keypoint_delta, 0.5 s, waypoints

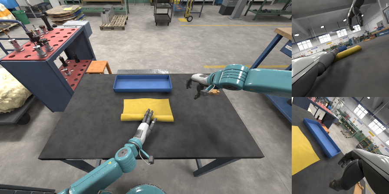R 236 425 410, -2 99 10, -28 -10 95, 56, tips 15 11 125, 21 82 126, 4 82 125. L 30 591 279, 46 79 40, -4 46 -89, 30, tips 55 -104 74, 27 -143 97, 5 -155 101. Base. Head 1 49. Camera 1357, 0 75 66, 100 0 0

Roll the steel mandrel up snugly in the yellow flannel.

Rt500501500i500500500m500500500 L501502555501498503501502496t500500500i500501501m498504504 B500500500 E501500
